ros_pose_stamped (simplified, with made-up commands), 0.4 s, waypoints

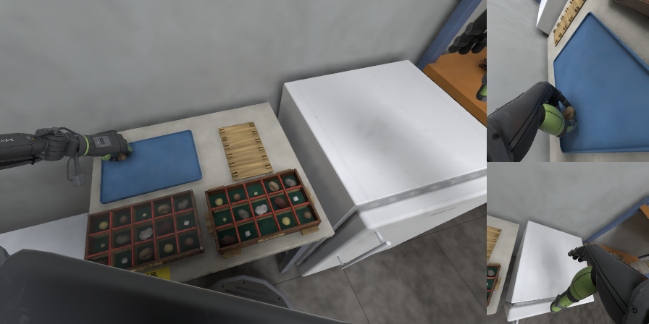R 471 -258 443, 0 0 -100, 100 0 0, 96, tips 15 -12 123, 21 106 124, 4 106 125, -13 107 122, -28 104 102. L 450 499 20, 26 22 -94, -66 75 -1, 12, tips 15 -27 124, 15 -65 125, 6 -44 71, -10 -40 63, -21 -39 57. Base. Head 12 56. Camera 92 15 657, 54 11 -83, 20 -98 0
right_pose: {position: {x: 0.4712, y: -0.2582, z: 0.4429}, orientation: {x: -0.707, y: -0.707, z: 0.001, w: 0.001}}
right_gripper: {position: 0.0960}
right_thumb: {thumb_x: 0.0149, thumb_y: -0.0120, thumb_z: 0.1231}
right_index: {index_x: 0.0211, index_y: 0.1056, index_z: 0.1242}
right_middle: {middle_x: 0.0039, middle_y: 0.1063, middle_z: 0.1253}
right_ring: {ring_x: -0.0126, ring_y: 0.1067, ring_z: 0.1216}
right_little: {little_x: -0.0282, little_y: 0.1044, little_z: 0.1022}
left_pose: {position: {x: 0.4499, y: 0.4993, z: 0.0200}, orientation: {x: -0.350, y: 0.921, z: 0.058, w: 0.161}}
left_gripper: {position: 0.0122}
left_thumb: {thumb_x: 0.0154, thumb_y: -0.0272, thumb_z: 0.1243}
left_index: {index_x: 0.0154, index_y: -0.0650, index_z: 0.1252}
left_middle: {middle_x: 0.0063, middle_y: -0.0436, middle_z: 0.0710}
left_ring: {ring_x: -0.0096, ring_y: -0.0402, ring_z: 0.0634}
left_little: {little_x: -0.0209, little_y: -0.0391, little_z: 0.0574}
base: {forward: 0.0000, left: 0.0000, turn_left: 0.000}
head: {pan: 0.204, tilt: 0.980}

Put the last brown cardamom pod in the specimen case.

right_pose: {position: {x: 0.4713, y: -0.2581, z: 0.4429}, orientation: {x: -0.707, y: -0.707, z: 0.001, w: 0.001}}
left_pose: {position: {x: 0.4494, y: 0.4973, z: 0.0392}, orientation: {x: -0.347, y: 0.922, z: 0.058, w: 0.158}}
left_gripper: {position: 0.0000}
left_thumb: {thumb_x: 0.0153, thumb_y: -0.0311, thumb_z: 0.1235}
left_index: {index_x: 0.0156, index_y: -0.0626, index_z: 0.1245}
left_middle: {middle_x: 0.0063, middle_y: -0.0435, middle_z: 0.0702}
left_ring: {ring_x: -0.0097, ring_y: -0.0402, ring_z: 0.0633}
left_little: {little_x: -0.0209, little_y: -0.0401, little_z: 0.0565}
base: {forward: 0.0001, left: 0.0002, turn_left: -0.001}
